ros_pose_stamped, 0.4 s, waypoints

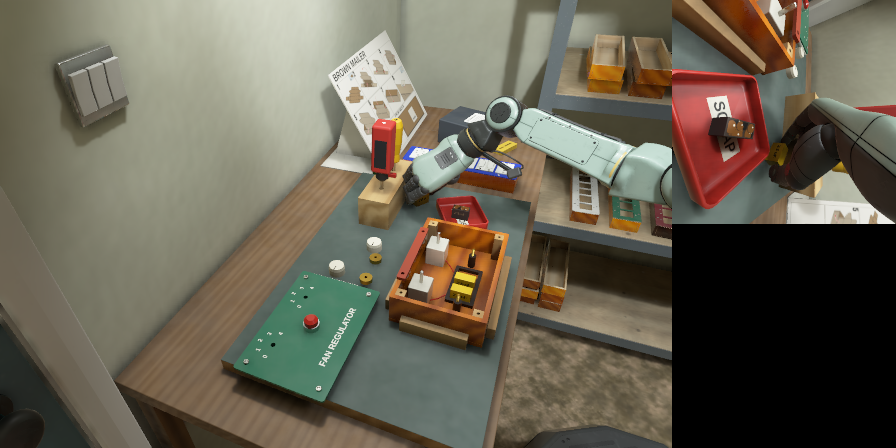R 537 390 51, 56 16 -81, -37 93 -7, 24, tips 19 26 149, 20 85 150, 8 53 90, -14 48 79. Base. Camera -342 648 649, 80 -5 -60, -10 -99 -6
pose: {position: {x: 0.5368, y: 0.3901, z: 0.0513}, orientation: {x: -0.192, y: 0.933, z: 0.023, w: 0.304}}
gripper: {position: 0.0237}
thumb: {thumb_x: 0.0194, thumb_y: 0.0261, thumb_z: 0.1487}
index: {index_x: 0.0202, index_y: 0.0851, index_z: 0.1504}
middle: {middle_x: 0.0079, middle_y: 0.0526, middle_z: 0.0896}
ring: {ring_x: -0.0137, ring_y: 0.0485, ring_z: 0.0794}
base: {forward: 0.0000, left: 0.0000, turn_left: 0.000}

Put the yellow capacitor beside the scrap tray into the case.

pose: {position: {x: 0.5365, y: 0.3901, z: 0.0514}, orientation: {x: -0.192, y: 0.933, z: 0.023, w: 0.304}}
gripper: {position: 0.0039}
thumb: {thumb_x: 0.0194, thumb_y: 0.0328, thumb_z: 0.1479}
index: {index_x: 0.0206, index_y: 0.0759, index_z: 0.1491}
middle: {middle_x: 0.0080, middle_y: 0.0528, middle_z: 0.0894}
ring: {ring_x: -0.0136, ring_y: 0.0485, ring_z: 0.0795}
base: {forward: 0.0002, left: 0.0000, turn_left: 0.000}
